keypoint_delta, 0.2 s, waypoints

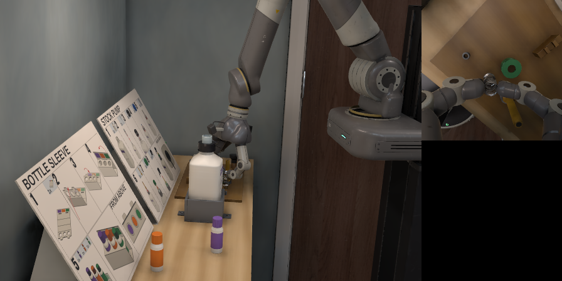R 59 526 1534, -16 98 -7, -63 -4 77, 14, tips 0 -21 157, 30 117 163, 0 16 159, -30 121 160. Camera 575, 1 27 96, 100 -3 0

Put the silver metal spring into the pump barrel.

R500475499490500510509501488t500506497i500494504m500491496r500492506
